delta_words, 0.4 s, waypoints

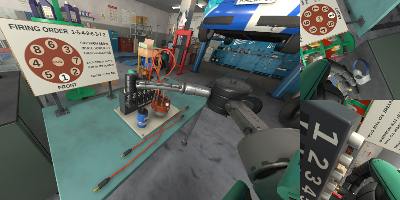R -32 240 577, 57 25 78, -82 7 57, 9, tips 15 35 124, 24 58 125, 6 59 125, -9 40 59, -21 39 54. L -504 90 52, -77 64 -3, -17 -25 -95, 24, tips 15 -27 124, 24 -66 125, 7 -66 125, -10 -40 66, -21 -39 60. Base. Head -30 22. Camera 1235, 6 54 84, 99 -11 0

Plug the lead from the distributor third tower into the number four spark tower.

R right 4 down 12 away 1 tipaway 1 tipleft 7 close 9t505536482i497481492m499482491r499501498l500500499 L right 0 close 1t500500500r500500500l500500500 B500500500 E501500
